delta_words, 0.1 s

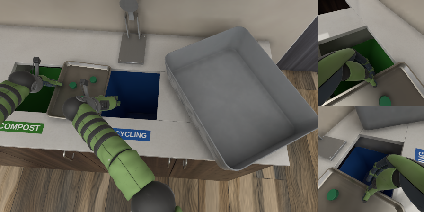R -230 854 410, -35 80 49, 93 35 10, 35, tips 15 16 146, 23 66 144, 6 66 144. L -425 860 484, 46 83 32, 88 -37 -30, 2, tips 16 -37 146, 22 -55 144, 6 -53 144. Camera 1792, 1 91 41, 100 -1 0

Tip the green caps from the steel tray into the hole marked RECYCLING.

R left 1 down 10 away 1 tipaway 0 close 9t500505500i500495500m500495500 L up 1 tipaway 0 close 2t499471494i497518492m499514493
